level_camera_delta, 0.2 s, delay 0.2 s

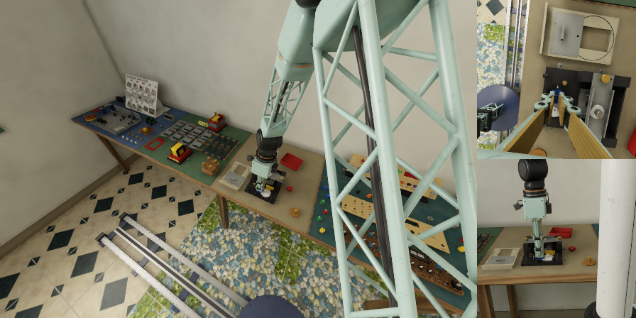R 122 734 497, 0 100 0, 48 0 88, 11. Camera 782, 0 72 70, 100 0 0

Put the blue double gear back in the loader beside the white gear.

R500500500500500500515
